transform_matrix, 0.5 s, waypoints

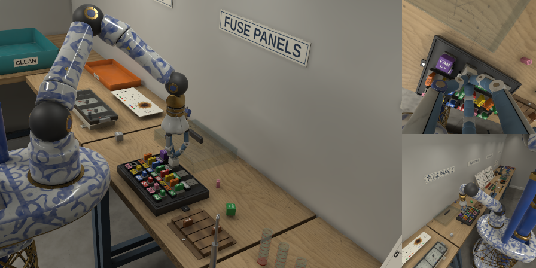R 457 -11 96, 1 0 -100, -1 -100 0, 3, tips 0 -10 147, 8 5 147, -8 5 147. Base. Camera -242 -1103 874, 52 71 -48, 82 -56 7
matrix: 1.000 -0.009 0.007 0.457 -0.009 -1.000 0.000 -0.011 0.007 0.000 -1.000 0.096; gripper: 0.003; thumb: 0.000 -0.010 0.147; index: 0.008 0.005 0.147; middle: -0.008 0.005 0.147
base: 0.000 0.000 0.000

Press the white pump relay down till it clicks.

matrix: 1.000 -0.009 0.007 0.457 -0.008 -1.000 0.000 -0.012 0.007 0.000 -1.000 0.079
